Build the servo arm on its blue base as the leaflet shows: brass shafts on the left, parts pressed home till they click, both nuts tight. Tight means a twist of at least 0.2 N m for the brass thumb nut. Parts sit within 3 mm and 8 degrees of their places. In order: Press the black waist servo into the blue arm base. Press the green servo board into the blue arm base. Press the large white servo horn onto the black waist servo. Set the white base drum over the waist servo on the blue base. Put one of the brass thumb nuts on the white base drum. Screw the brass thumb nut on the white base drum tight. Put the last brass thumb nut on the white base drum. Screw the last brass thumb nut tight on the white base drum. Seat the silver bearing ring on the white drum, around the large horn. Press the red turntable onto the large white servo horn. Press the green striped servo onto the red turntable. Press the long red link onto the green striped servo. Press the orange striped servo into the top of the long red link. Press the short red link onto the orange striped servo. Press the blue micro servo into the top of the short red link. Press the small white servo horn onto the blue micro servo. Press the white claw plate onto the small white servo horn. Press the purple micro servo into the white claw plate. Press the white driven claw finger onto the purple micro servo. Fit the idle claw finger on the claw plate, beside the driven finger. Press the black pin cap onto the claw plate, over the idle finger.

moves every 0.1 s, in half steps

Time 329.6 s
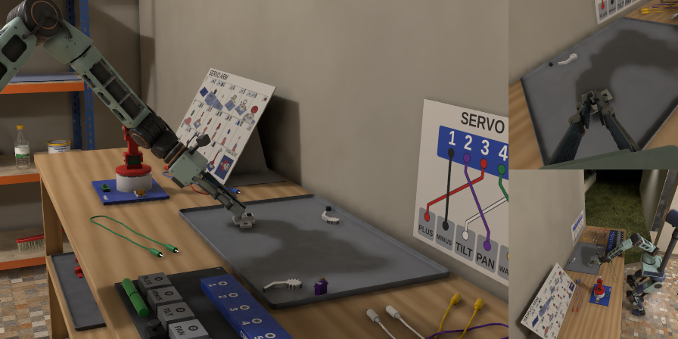C515 R492621627576564493491500400014e384513605

R500508500
R500508500
R500508500
R499506498
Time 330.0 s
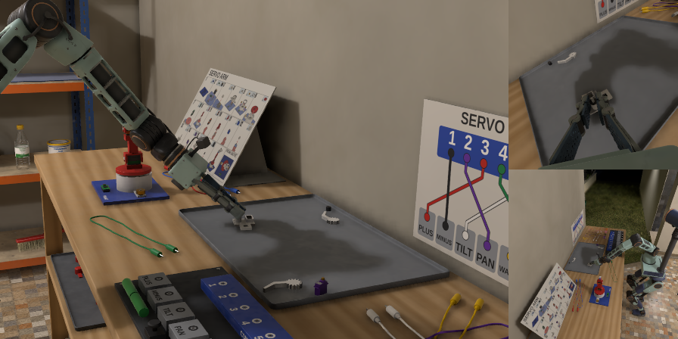C515 R492623628576565493491500400014e384515606

R500506500
R500504500
R500506500
R500500500
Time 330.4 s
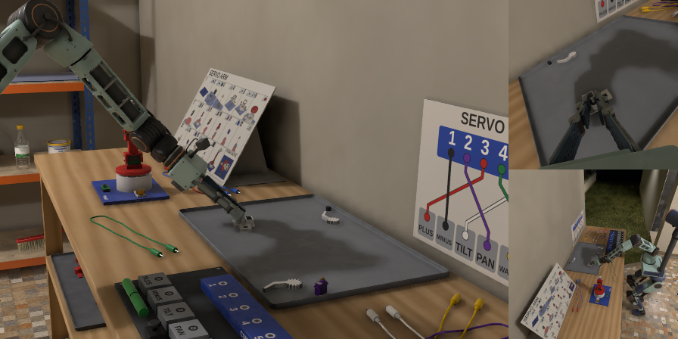C515 R492624627576564493491500400014e384515607

hold
hold
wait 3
R502500499500500500513
hold
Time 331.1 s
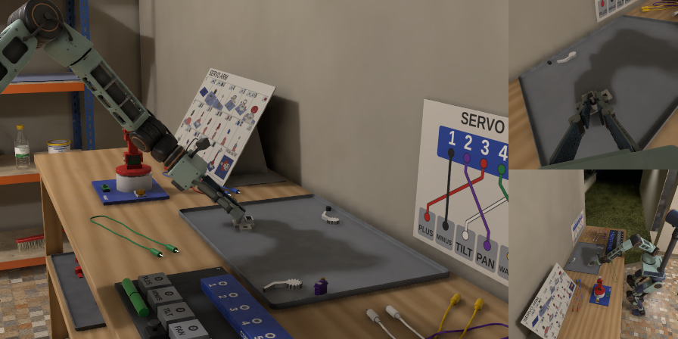C515 R492624627576565493491500400017e384515606

hold
hold
R500488500
R498466501
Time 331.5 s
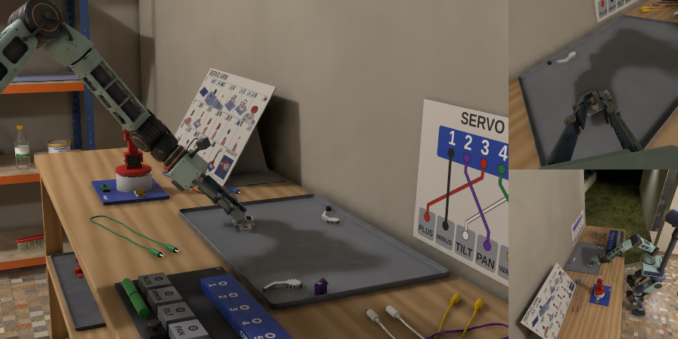C515 R492623627576564493491500400028e384514606

R503446493501506502500
R509440485501518509500
R516446473504532517504
R521462463506546525500
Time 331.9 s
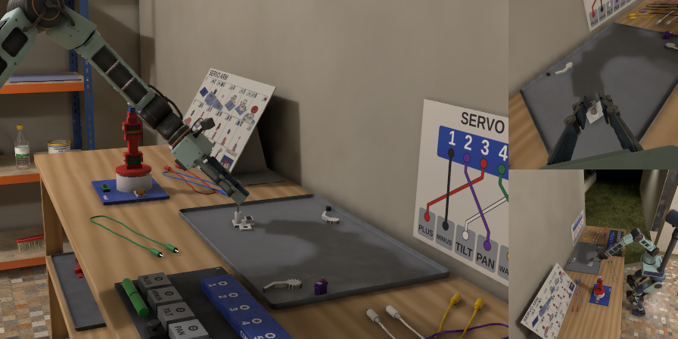C515 R494611624571569485478500402028e390507595

R521478458508552528510
R519488459514554529500
R520490461517556527505
R520492461519558526500
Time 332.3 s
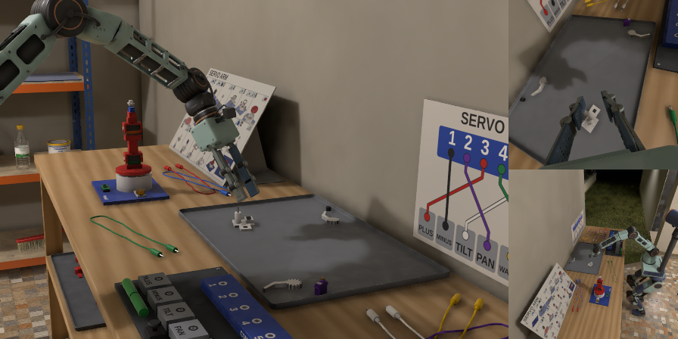C515 R498607615545584468441501419042e404511589

R520496464520556523500
R520496461522556519500
R522498460524554515500
R524498459526554514500
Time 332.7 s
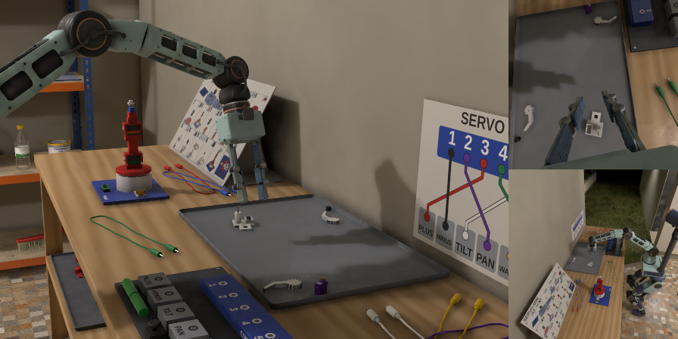C515 R502606607518594470414500449042e417519583

R524500459526550512500
R521504463521542508500
R517508470515530505500
R514512477510518501500
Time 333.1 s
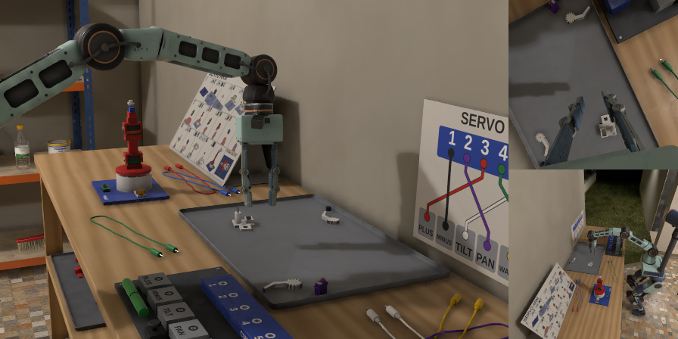C515 R507606599503598482402500479042e426524575

R509512485504508500500
hold
hold
R500500500500500500500
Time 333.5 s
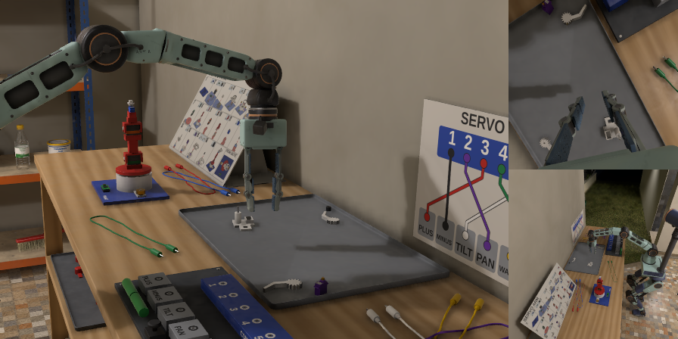C515 R508608597503599485402500483042e427525573

hold
B500502500
B500507500
B500515500
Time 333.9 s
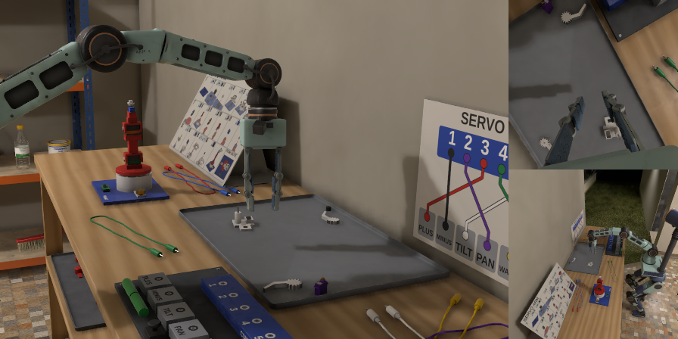C515 R508608598503599485401500483042e426525574

B500523500
B500528500
B500531500
B500532500
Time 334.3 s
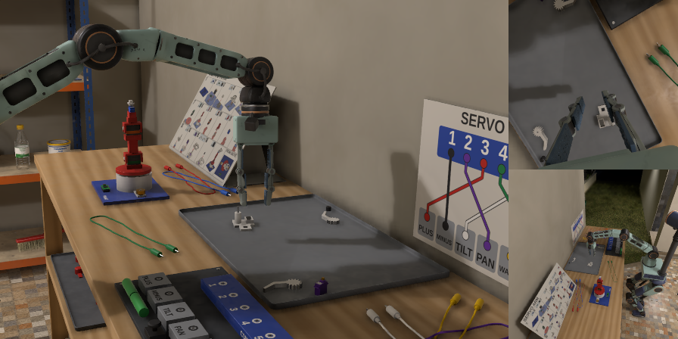C515 R503608608503599485401500483042e422525585

B501530500
B501525500
B500519500
B500512500
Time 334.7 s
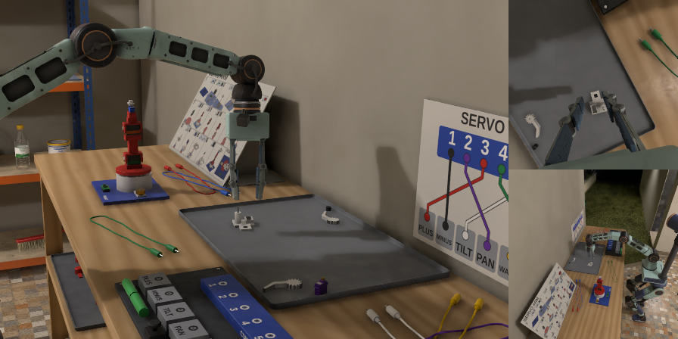C515 R499608619503599484401500483042e417525595

hold
hold
hold
hold
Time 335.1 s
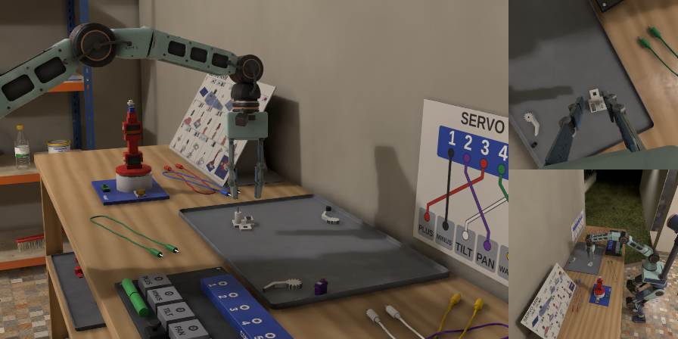C515 R498608619503599485401500483042e417525596

hold
R500508500
R498516501
R498518501
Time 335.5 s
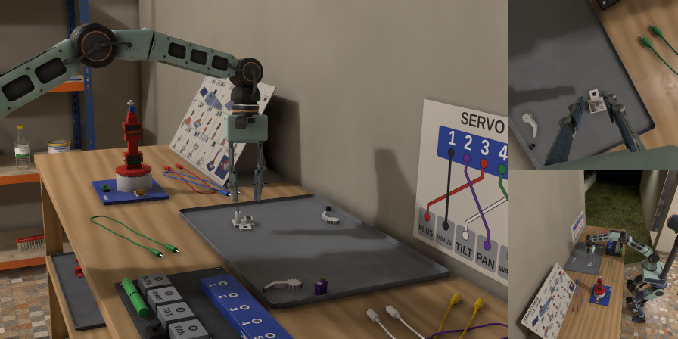C515 R498610620503599485401500483042e417525596

R501514502
hold
hold
hold
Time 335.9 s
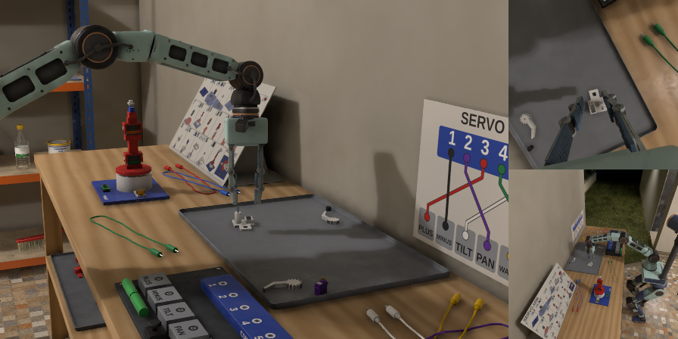C515 R498611620503599485401500483042e417526597

hold
hold
R499510498
R499522498
R501534497500502500500
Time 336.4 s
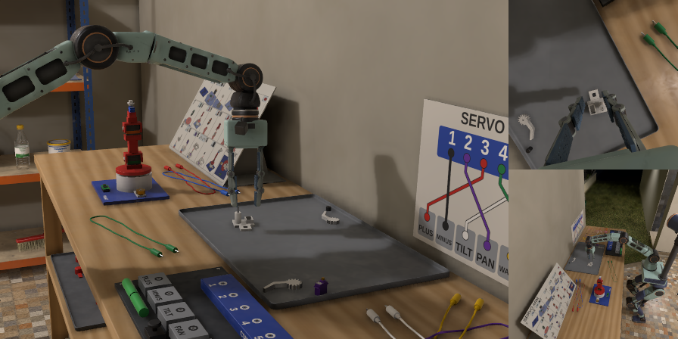C515 R498613620503599485401500483042e417526597

R502540499
R500540500500502500500
R500538500
R500532500
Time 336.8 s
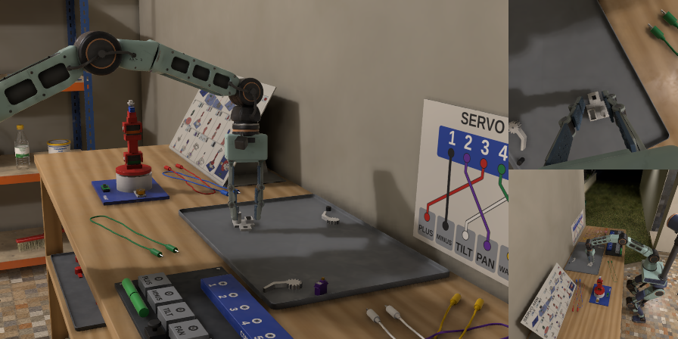C515 R498622620502599485401500484042e419529597

R500528500
R500520500
R500512500
R500506500
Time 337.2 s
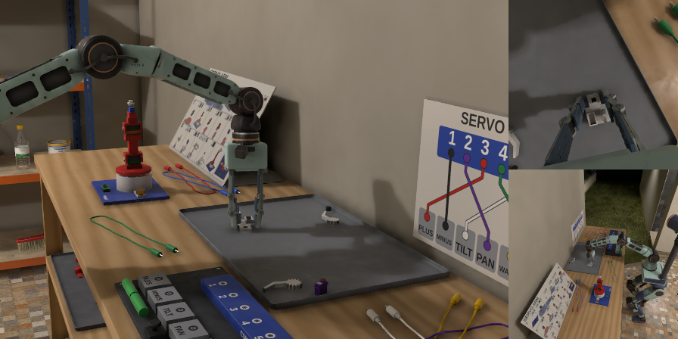C515 R498626620502599485401500484042e420531598

hold
hold
R500498500500500500460
R500498500500500500460
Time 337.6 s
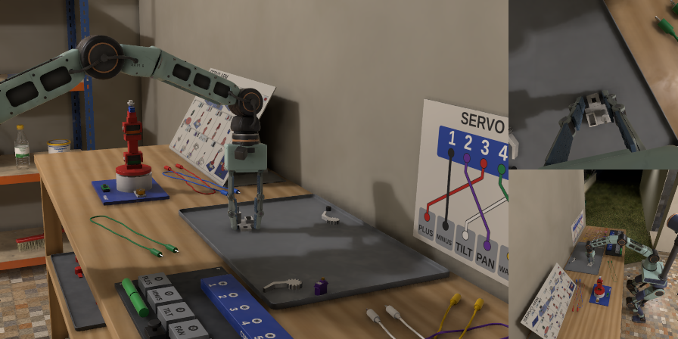C515 R498627620502599485401500484039e420531598

R500500500500500500461
hold
hold
hold
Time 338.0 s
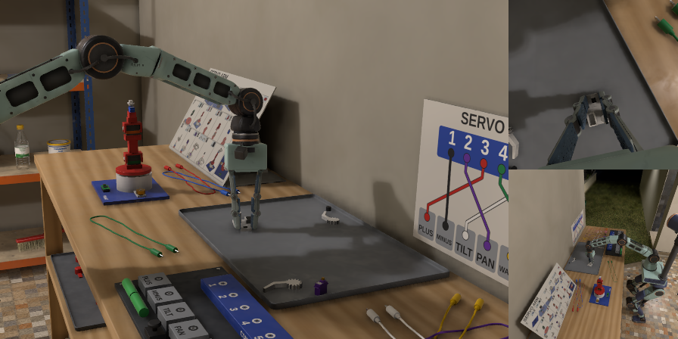C515 R498627620503599485401500484026e420531598

hold
hold
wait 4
R498478501
R495454503500502500500
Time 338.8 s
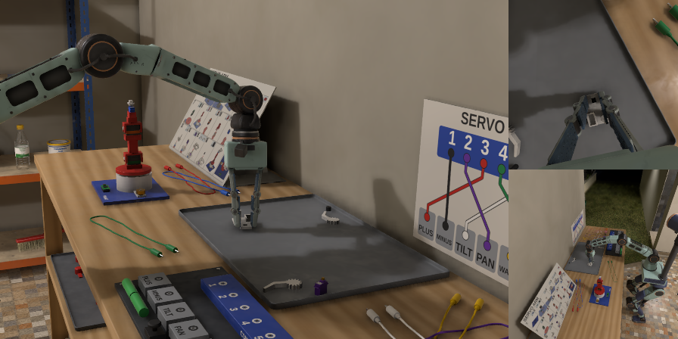C515 R498624620503599485401500484026e419530597

R480434517500514500500
R465426534500528500500
R449422550498546501500
R440422558498562501500
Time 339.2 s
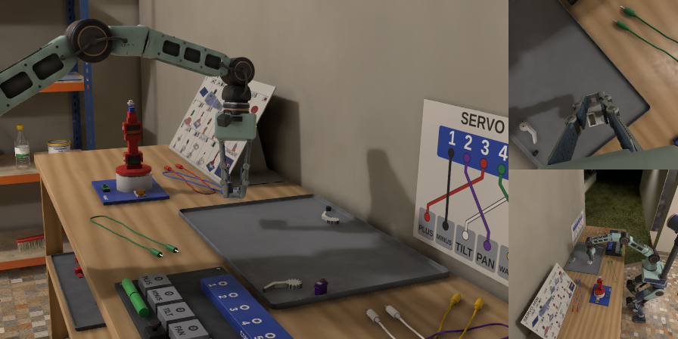C515 R489608628499599485401501511026e414523600

R436430560498568501500
R438436559498570501500
R441442557500570500500
R443448556501570502500
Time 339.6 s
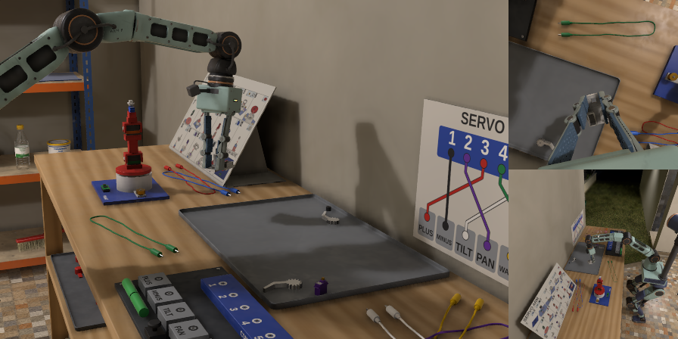C515 R476594640491599487419501559026e407518605

R443450556501570502500
R445454554500570500500
R445456552500570500500
R445456552500570500500
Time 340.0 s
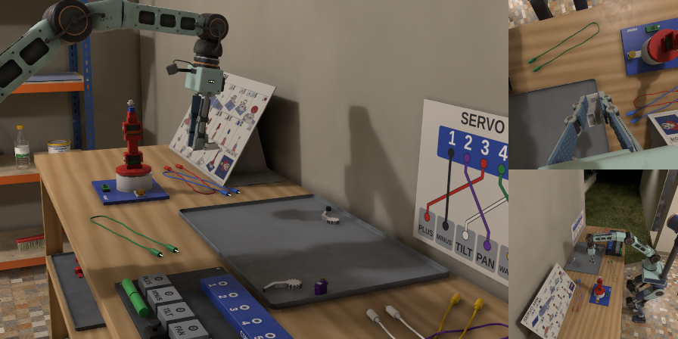C515 R464584652486599494460500592026e401514608

R444456553500570500500
R445458554500570500500
R445458554500570500500
R445460554501568502500
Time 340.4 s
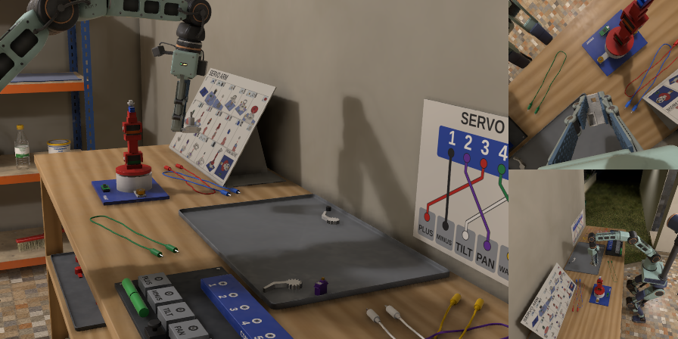C515 R452575664485599502511500599026e393508610

R443460556500570500500
R440460558500570500500
R437458562500570500500
R435458565500570500500
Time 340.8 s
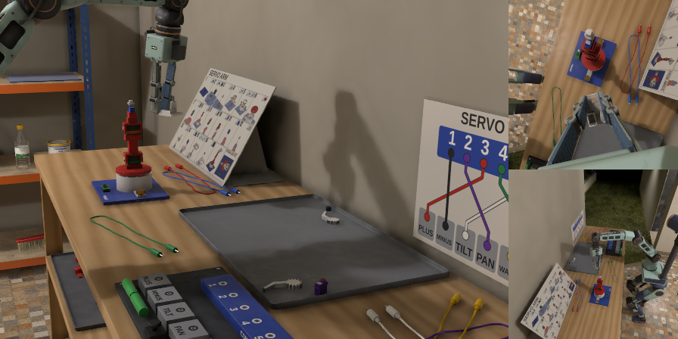C515 R438566676488599509559500581026e383503612

R429458571500570500500
R426458574500568500500
R427464571500558500500
R434476564502546499500
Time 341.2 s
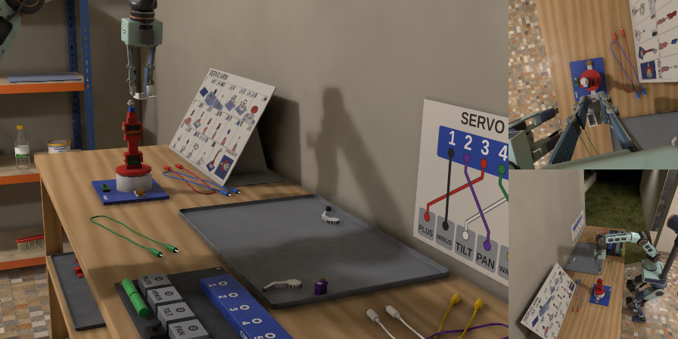C515 R422558692493599514589500545026e372501615

R449492550502528499500
R467506533
R485514517e490508514
R494516506e491504508
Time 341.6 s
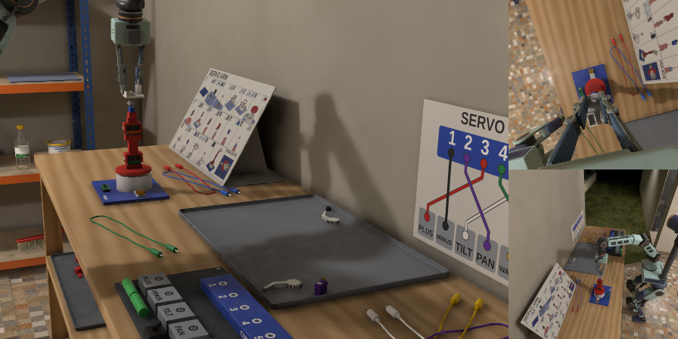C515 R416559698494599515593500538026e368502619

Re497500502
hold
R500500500
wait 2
R500504500498500501500
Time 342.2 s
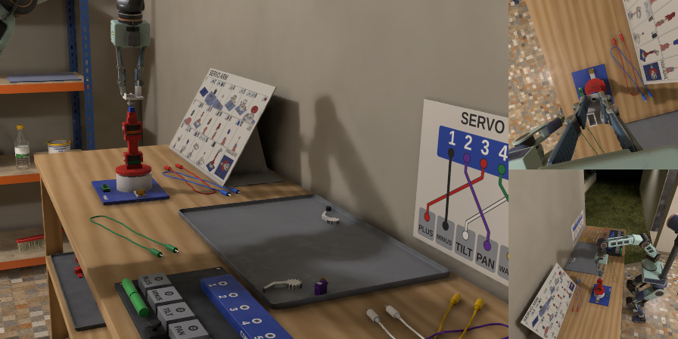C515 R416560698494599515592500538026e367502619

R500508500
R498510501
R497508499
R497508499
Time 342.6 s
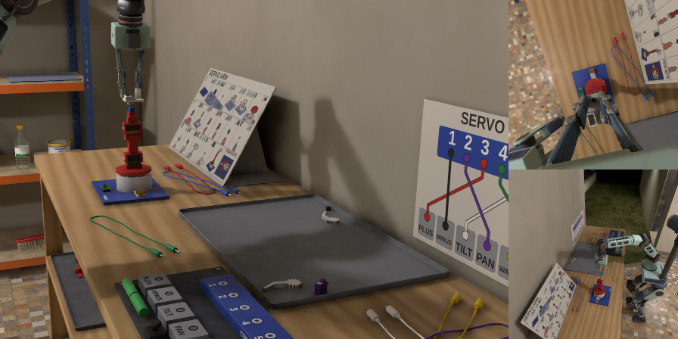C515 R416561698494599514593500538026e367502619

R500510500
R500510500
R500512500
R501500502500500500500
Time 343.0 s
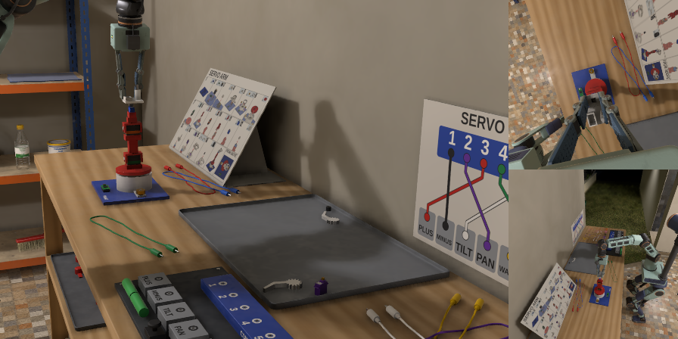C515 R415562698494599515592500538026e367501619

hold
R502502499
hold
hold
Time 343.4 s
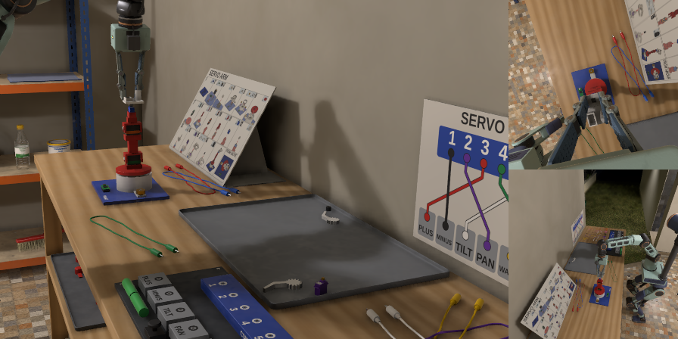C515 R416562698494599515592500538026e367501619

hold
R500492500498502501500
R499484498
R503486493
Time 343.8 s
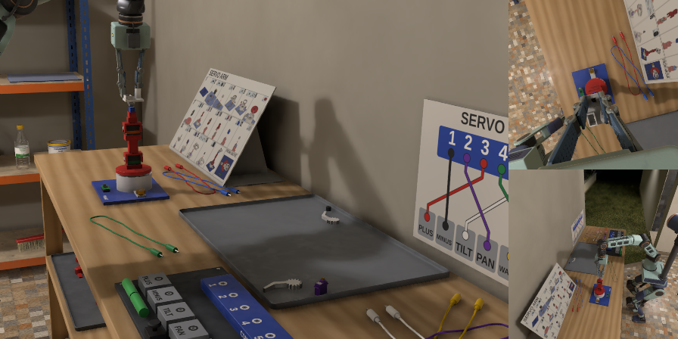C515 R416561698494599514593501537026e367502619

R504492488
R508496483
R509498480
R507498481
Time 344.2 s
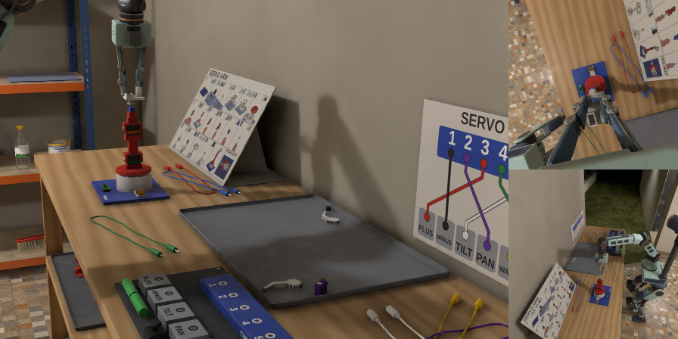C515 R417559695494599514593501537026e367500617

R504500488
hold
R502500499
hold
hold
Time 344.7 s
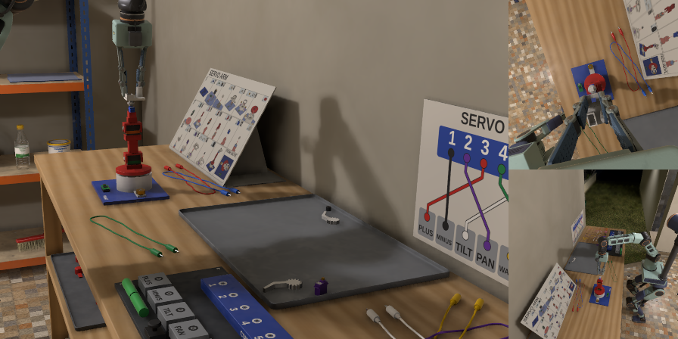C515 R418559693494599514593501537026e367499616

R497502507
R495502515
R492504521
R494504520
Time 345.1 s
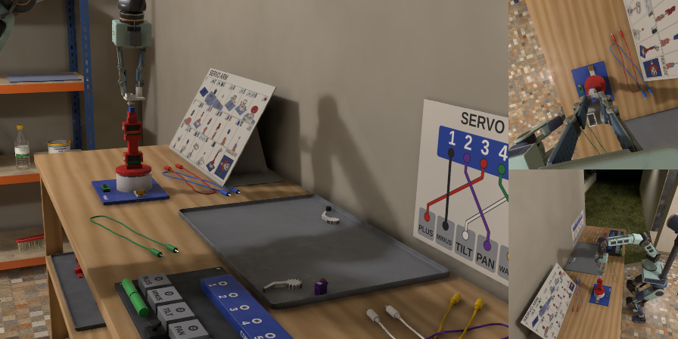C515 R417560696494599514593501537026e367501618

R496502517
R496502509
hold
hold
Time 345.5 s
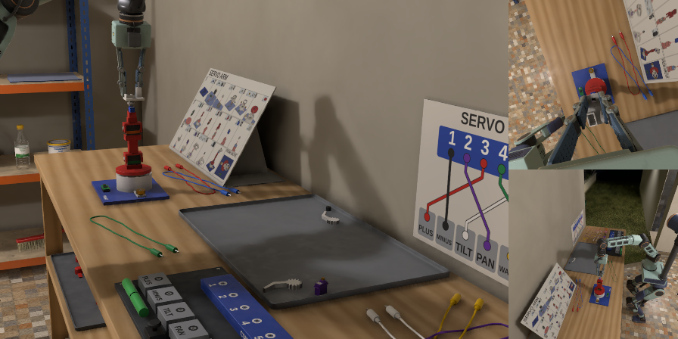C515 R416560698494599514593501537026e368502619

hold
R501500502
R499504503
R499508503
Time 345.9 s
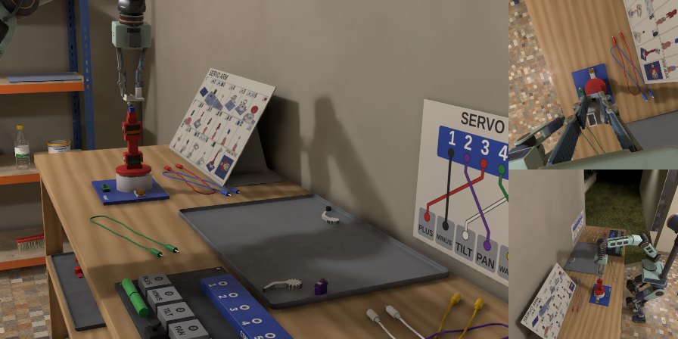C515 R416561698494599514593501537026e368502619

R500510500
R500510500
R500508500
R500508500
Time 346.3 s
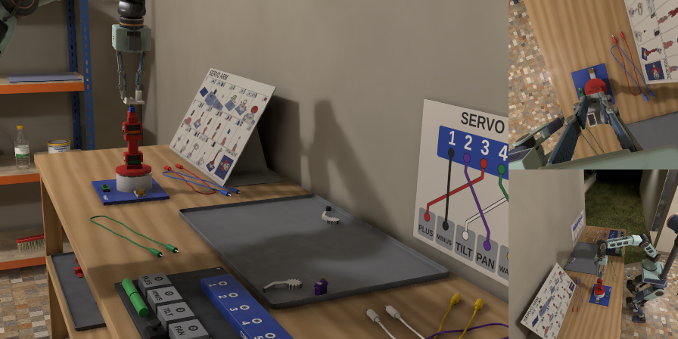C515 R416563698494599514593501537026e367502619

hold
hold
hold
R500510500
R500518500
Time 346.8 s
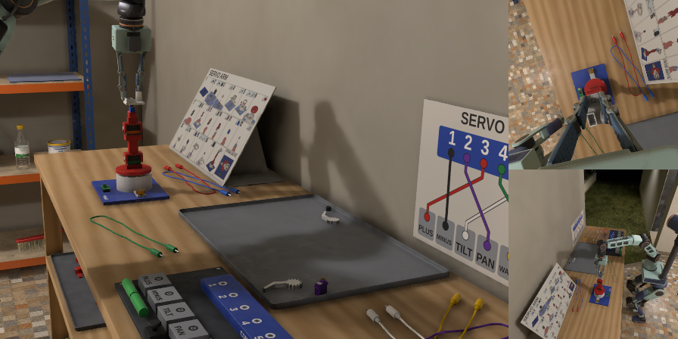C515 R416563698494599515593500537026e367502619

R498524501
R499528503
R501530502
R500528500
R500518500
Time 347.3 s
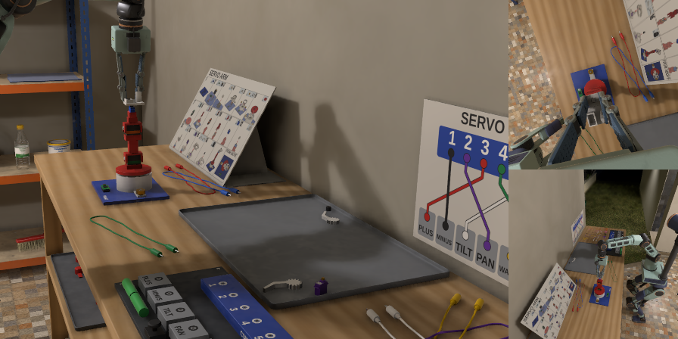C515 R416563698494599516593499537026e367502619

R500508500
R503500501
R502496499
R500494500
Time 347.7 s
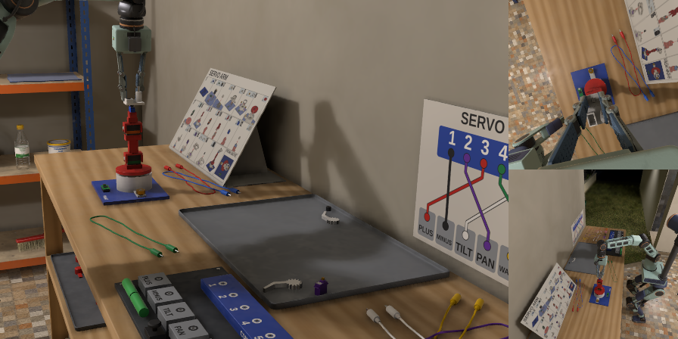C515 R416563698494599514593501537026e367502619

hold
hold
R499500498
hold
hold
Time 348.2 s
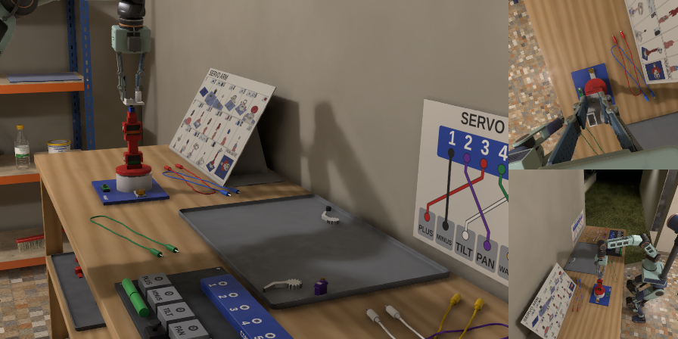C515 R416563698494599514593500537026e367502619

hold
R500500500500500500510
hold
R500500500
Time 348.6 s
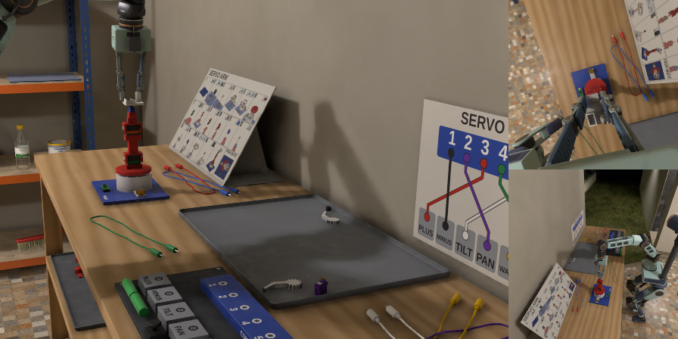C515 R416563698494599515593500537036e367502619

hold
hold
R500482500
R501456502
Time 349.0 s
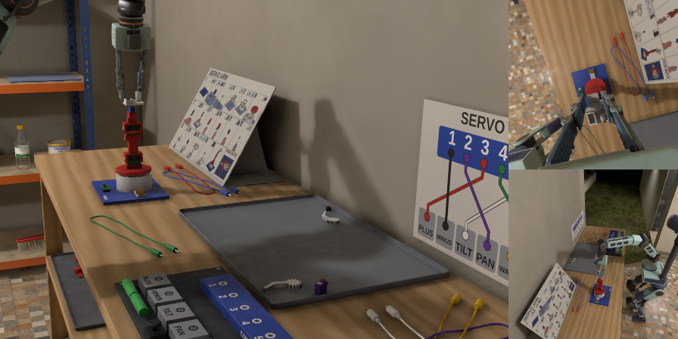C515 R416560698494599514593500537036e367502619

R505432497
R510422489
R530438457500492500500
R555470422500480500500
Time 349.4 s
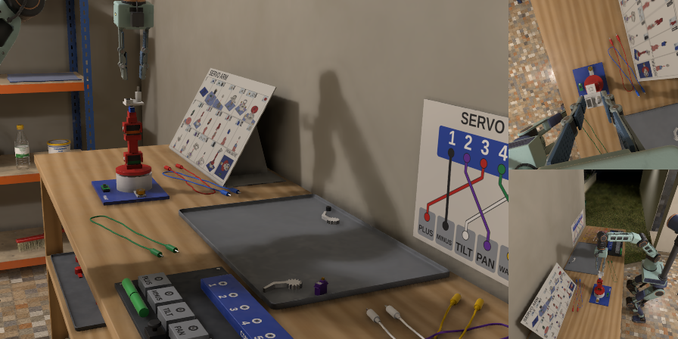C515 R421547692494599514591500541036e371503618

R570498401501468502500
R572514397499456503500
R571522395498448501500
R572526397500444500503
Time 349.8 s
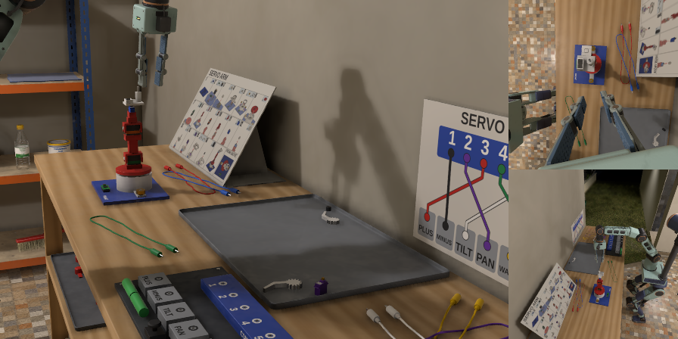C515 R436550670489599511572500569036e377498608

R570528398500438500500
R568530399498436501503
R570534398498432501500
R570532401500432500500
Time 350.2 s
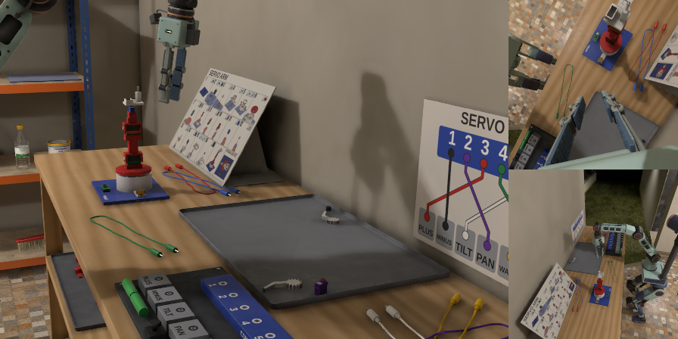C515 R451557648485599505531500595040e386498601

R567532405500430500500
R566534406499428503504
R564534407500428504500
R564536407499430506500
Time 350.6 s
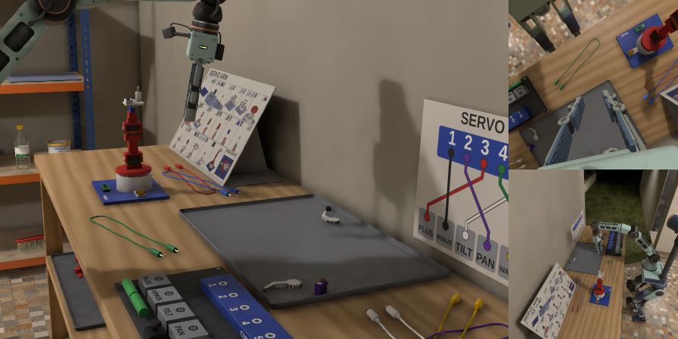C515 R466564628482598497479500598044e397503596

R562534411498430504500
R563536412496430505503
R561534413496430505500e543536489
R561536413496430505500e538532490
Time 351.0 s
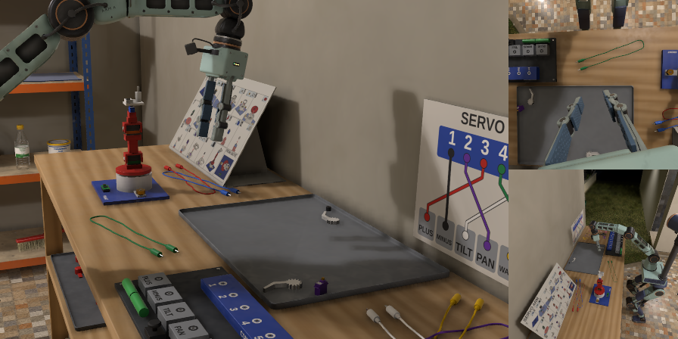C515 R479571608483597485433500574047e407510592

R560536412494430506500
R562538411493430504500
R563540410492430503500
R563538410492430503500
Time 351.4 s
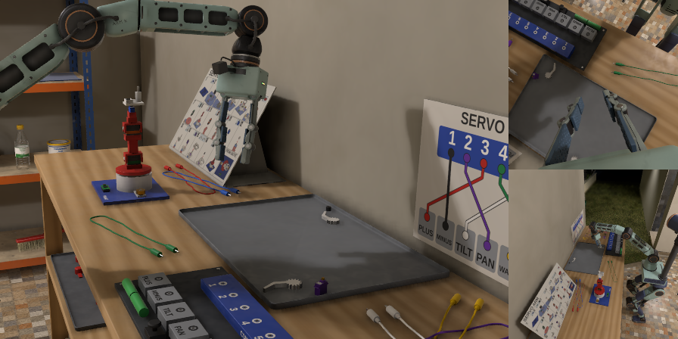C515 R493580589491596473405499531047e414516588

R564540411491430501500
R567542407492430498500
R567544405492430498500
R570544405493434497500
